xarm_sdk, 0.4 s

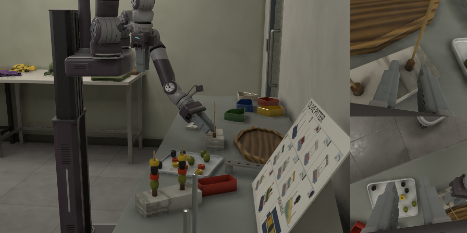R 218 -432 1170, -3 9 -100, 32 94 7, 31. L 459 -356 929, 62 -53 -58, -66 -75 0, 28. Base. Camera 310 -1877 1347, 1 97 -24, 100 -1 0
right.set_servo_cartesian([217.5, -432.4, 1170.5, 175.9, -3.1, 161.5])
right.set_gripper_position(282)
left.set_servo_cartesian([458.7, -356.2, 928.8, -179.6, -54.9, -41.3])
left.set_gripper_position(250)
base.move(0.0, 0.0, 0.0)

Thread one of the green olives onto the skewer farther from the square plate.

right.set_servo_cartesian([247.4, -440.6, 1143.8, 172.6, -6.2, 144.7])
left.set_servo_cartesian([432.6, -273.7, 977.2, -179.1, -54.6, -37.6])
base.move(0.1, 0.1, 0.0)
